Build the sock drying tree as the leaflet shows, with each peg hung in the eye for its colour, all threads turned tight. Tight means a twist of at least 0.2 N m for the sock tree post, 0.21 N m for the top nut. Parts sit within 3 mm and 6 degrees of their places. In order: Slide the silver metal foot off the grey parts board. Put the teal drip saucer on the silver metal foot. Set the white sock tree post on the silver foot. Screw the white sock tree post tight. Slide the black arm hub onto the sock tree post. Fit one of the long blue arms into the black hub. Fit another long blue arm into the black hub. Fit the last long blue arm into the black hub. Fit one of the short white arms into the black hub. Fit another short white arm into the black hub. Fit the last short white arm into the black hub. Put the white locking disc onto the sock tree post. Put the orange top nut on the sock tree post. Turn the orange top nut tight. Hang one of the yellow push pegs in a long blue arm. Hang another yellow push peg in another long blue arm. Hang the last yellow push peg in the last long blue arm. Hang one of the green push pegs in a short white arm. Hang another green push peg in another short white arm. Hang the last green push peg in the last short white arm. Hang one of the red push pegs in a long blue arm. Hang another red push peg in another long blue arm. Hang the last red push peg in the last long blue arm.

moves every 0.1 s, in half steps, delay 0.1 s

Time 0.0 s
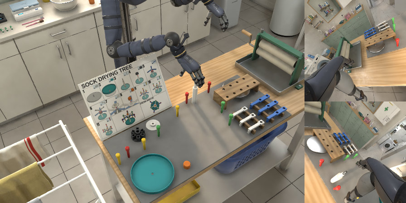C545 R532735523500600500581500442096t515488623i521606624m504606625r487607622l472604602e439712558 L574724620500600500419500558096t515512623i521394624m504394625r487393622l472396602e526717698

hold
R500482500 L509496513500502500500
R500456500 L523488534500506500500
R500426500 L541480558500512500500
R502404502 L554474577500516500500
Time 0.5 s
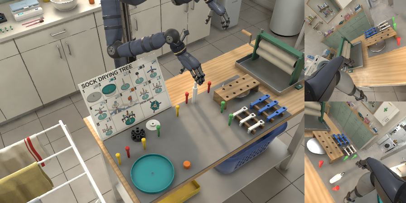C545 R532727523500600500581500442096t515488623i521606624m504606625r487607622l472604602e441710556 L579722627500600500421500562096t515512623i521394624m504394625r487393622l472396602e529715703

R502392502 L559470585500516500500
R500390502 L561470586500516500500
R498404500 L552474575500514500500
R500426498 L539478558500510500500
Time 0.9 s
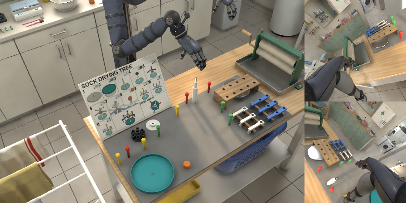C545 R532704523500600500581500442096t515488623i521606624m504606625r487607622l472604602e450705548 L591715645500600500429500571096t515512623i521394624m504394625r487393622l472396602e535708718

R500454498 L523488534500506500500
L511494513
R500496500
hold
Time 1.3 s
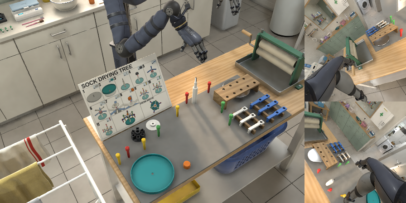C545 R532698523500600500581500442096t515488623i521606624m504606625r487607622l472604602e453703546 L595714649500600500431500573096t515512623i521394624m504394625r487393622l472396602e536706721

hold
hold
hold
Re480484476
Re464468453
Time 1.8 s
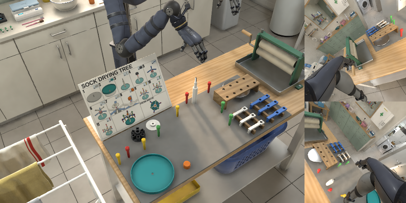C545 R533698524500600500581500442096t515488623i521606624m504606625r487607622l472604602e452701544 L595714649500600500431500573096t515512623i521394624m504394625r487393622l472396602e536706721

Re460460446
Re464458449
Re466454451 L498500500
Re475462464
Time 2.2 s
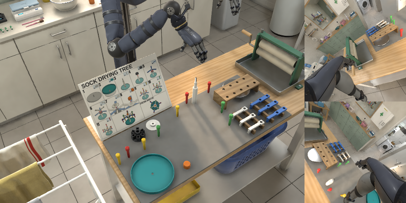C545 R532699523499600500581500442096t515488623i521606624m504606625r487607622l472604602e444692533 L594714649500600500431500573096t515512623i521394624m504394625r487393622l472396602e536706721

hold
hold
hold
hold
B500500498
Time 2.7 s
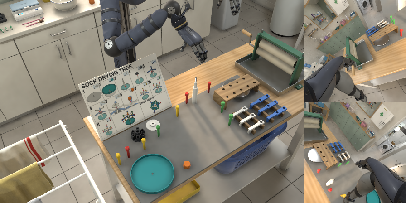C545 R532698523500600500581500442096t515488623i521606624m504606625r487607622l472604602e443690531 L594714649500600500431500573096t515512623i521394624m504394625r487393622l472396602e536706721

B500500491
B500500480
R498500498 L500500498 B500500469
B500500460
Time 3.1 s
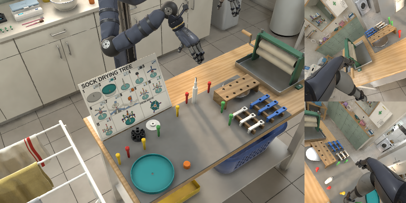C545 R526698520500600500578500438096t515488623i521606624m504606625r487607622l472604602e437690532 L594714642500600500435500576096t515512623i521394624m504394625r487393622l472396602e540706717

R496500496 B500500452
R496500498 L498498498 B500500444
B500500436
L498500498 B500500430
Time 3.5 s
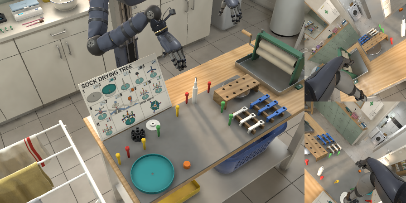C545 R503699510500600500567500426096t515488623i521606624m504606625r487607622l472604602e417690537 L591714619500600500448500586096t515512623i521394624m504394625r487393622l472396602e549706702

R498500500 L498500498500502500500 B500500426
B500500422
R498500500 B500500419
B500500418
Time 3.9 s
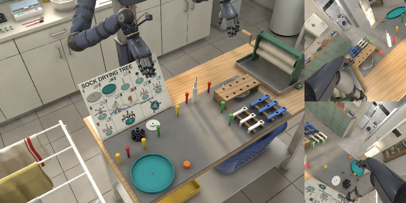C545 R469699503500600500548500412096t515488623i521606624m504606625r487607622l472604602e392690549 L580714589500600500470500595096t515512623i521394624m504394625r487393622l472396602e559706679

B500500419
B500500421
B500500424
B500500428
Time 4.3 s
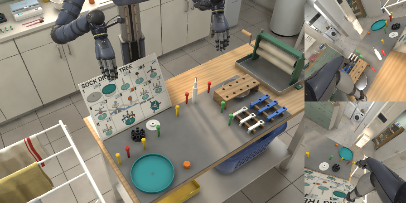C545 R434699504500600500526500404096t515488623i521606624m504606625r487607622l472604602e369690567 L561714562500600500493500600096t515512623i521394624m504394625r487393622l472396602e562706654

B500500434
B500500441
L502500502 B500500448
B500500456
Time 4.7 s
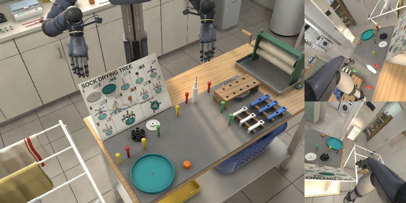C545 R407699511500600500508500400096t515488623i521606624m504606625r487607622l472604602e355690584 L543714544500600500512500599096t515512623i521394624m504394625r487393622l472396602e561706635

B500500466
R504500500 B500500476
L502500502 B500500487
R504498498 L504500502500498500500 B503500493
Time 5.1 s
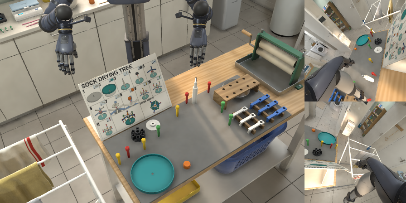C545 R397699515500600500501500400096t515488623i521606624m504606625r487607622l472604602e351690592 L535714538500600500519500598096t515512623i521394624m504394625r487393622l472396602e560706627

B514500489
B529499477
R497506492 B543499466
L494506481 B549498461
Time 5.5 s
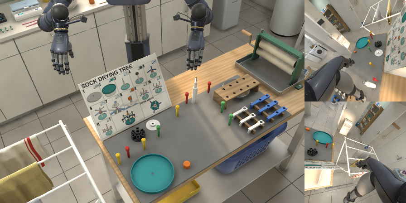C545 R389697510499600499494499400096t515488623i521606624m504606625r487607622l472604602e347690588 L528713524500600499525501597096t515512623i521394624m504394625r487393622l472396602e558706610

B548498462
B539499469
B524500483
R507490517 L506492521
